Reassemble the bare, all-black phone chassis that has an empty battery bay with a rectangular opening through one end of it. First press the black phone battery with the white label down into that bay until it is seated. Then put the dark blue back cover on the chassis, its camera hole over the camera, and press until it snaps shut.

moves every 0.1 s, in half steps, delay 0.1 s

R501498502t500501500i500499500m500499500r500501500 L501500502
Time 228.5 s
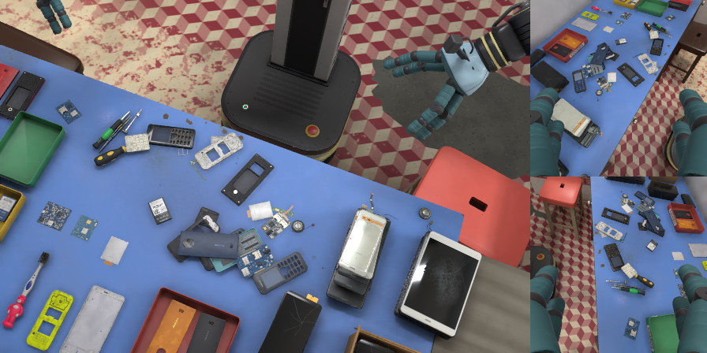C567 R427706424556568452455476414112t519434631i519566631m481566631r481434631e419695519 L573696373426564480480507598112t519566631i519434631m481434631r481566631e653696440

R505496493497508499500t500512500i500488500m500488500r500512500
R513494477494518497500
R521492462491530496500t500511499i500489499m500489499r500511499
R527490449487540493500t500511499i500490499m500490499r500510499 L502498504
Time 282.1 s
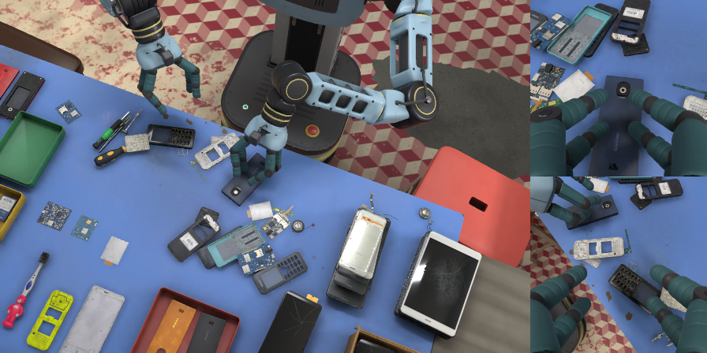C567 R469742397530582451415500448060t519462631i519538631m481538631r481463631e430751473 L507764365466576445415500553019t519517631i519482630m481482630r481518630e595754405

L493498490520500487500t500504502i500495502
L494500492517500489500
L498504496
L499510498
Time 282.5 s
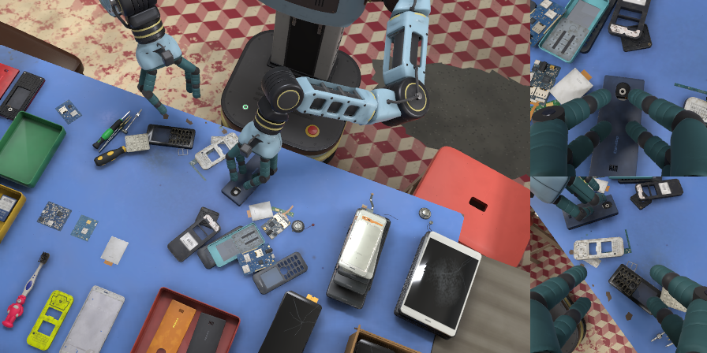C567 R469742397530582451415500448060t519462631i519538631m481538631r481463631e430751473 L506765364472585455416500554017t519517631i519484630m481484631r481516630e589750404

L502514499502500499500
L501514502m500499500
L501514502
L501514502
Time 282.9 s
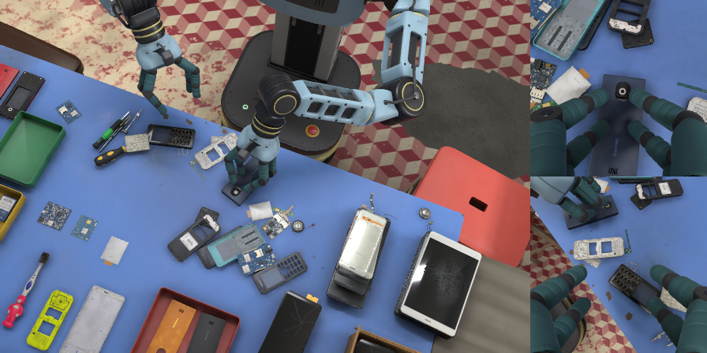C567 R469742397530582451415501448060t519462631i519538631m481538631r481463631e430751474 L505766363473587458416500554019t519518631i519482631m481483631r481518631e588750404

L501520502
L502524499
L502524499
L502524499
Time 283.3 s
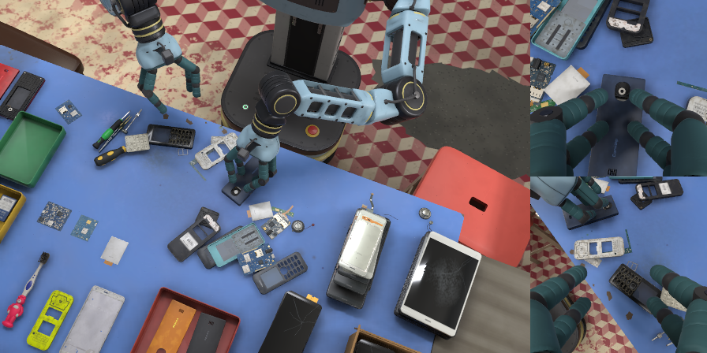C567 R469742398530582451415500448060t519462631i519538631m481538631r481463631e430751474 L505767364473586457416500554019t519518631i519482631m481482630r481517630e588750404

Lm500500501
L502520499
L502512499r500502502
L502502499m500500502
L502490499
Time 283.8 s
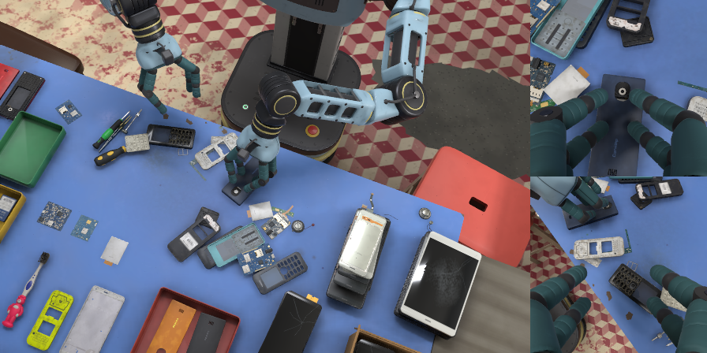C567 R469742398530582451415501448060t519462631i519538631m481538631r481463631e430751473 L505767363473586458416500554019t519518631i519482631m481482630r481517630e588750404

L501480502r500502502
L505464509m500499501
L508450516r500499500
L511458517m500500499r500499499
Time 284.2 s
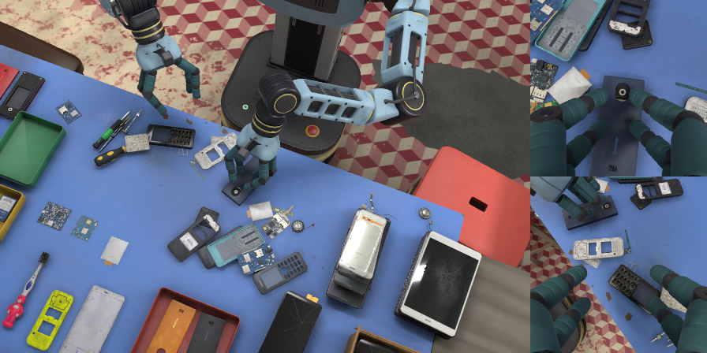C567 R469742397530582451415501448060t519462631i519538631m481538631r481463631e431751473 L506764364473587458416500554019t519518631i519482631m481482632r481519632e588749404

hold
hold
hold
hold
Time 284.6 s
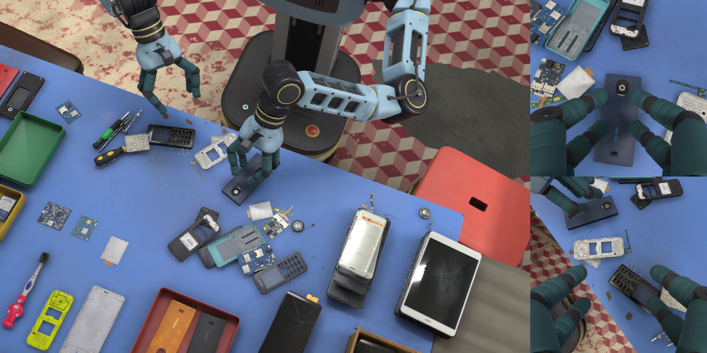C567 R469742397530582451415501448060t519462631i519538631m481538631r481463631e430751473 L507760365473586458416500554019t519518631i519482631m481482631r481518631e588747404

L505476509t500506500i500494500m500494500r500505500
L508454514t500515500i500485500m500485500r500515500
L513428520t500514500
L515416524
Re500500500 L516406526e504432498
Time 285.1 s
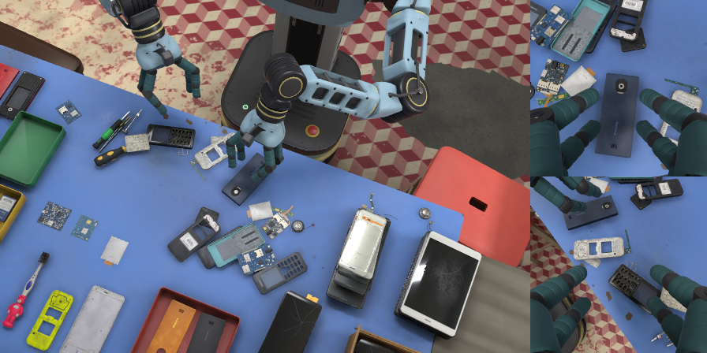C567 R469742397530582451415501448060t519462631i519538631m481538631r481463631e430751473 L507755367473586458416500554042t519530631i519471631m481471631r481529632e588744404

L516406526e509418500
L516416521e513416502
L514430518e512430505
L508454511e507450505
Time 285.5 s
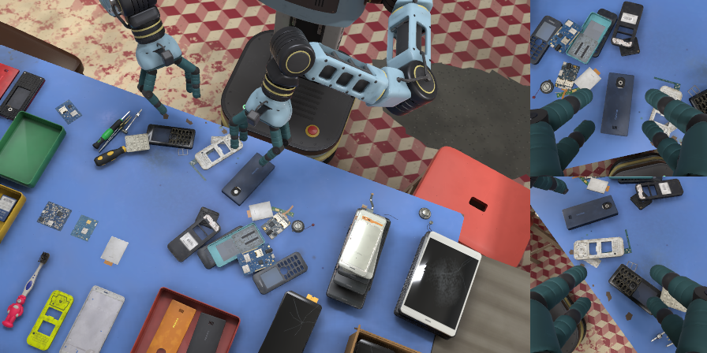C567 R469742397530582451415501448060t519462631i519538631m481538631r481463631e430751474 L510740370473586457416500554049t519533631i519467631m481467631r481533631e589733403

Le506474503
hold
hold
hold
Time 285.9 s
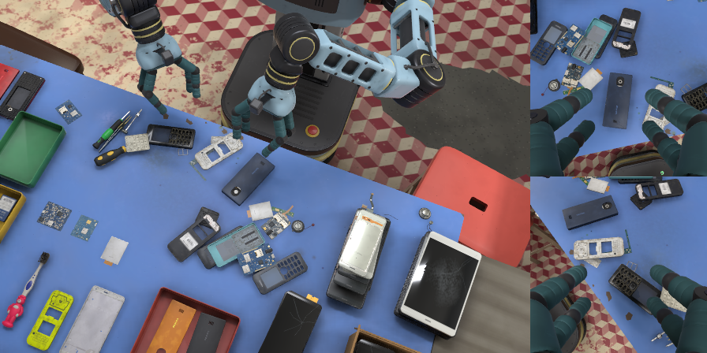C567 R469742397530582451415501448060t519462631i519538631m481538631r481463631e430751473 L510735372473586458416500554049t519533631i519467631m481467631r481533631e590727404

hold
hold
hold
hold
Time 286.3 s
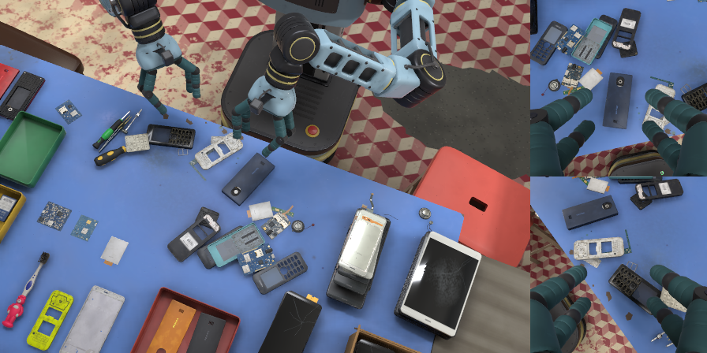C567 R469742397530582451415501448060t519462631i519538631m481538631r481463631e430751474 L510735372473586458416500554049t519533631i519467631m481467631r481533631e590727404

hold
hold
hold
hold
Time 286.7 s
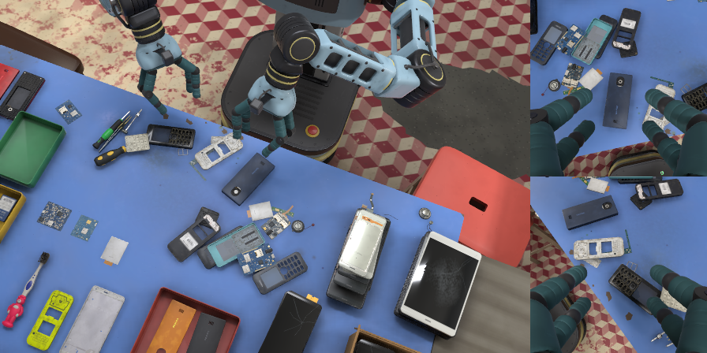C567 R469742397530582451415501448060t519462631i519538631m481538631r481463631e430751474 L510735372473586458416500554049t519533631i519467631m481467631r481533631e590727404

done
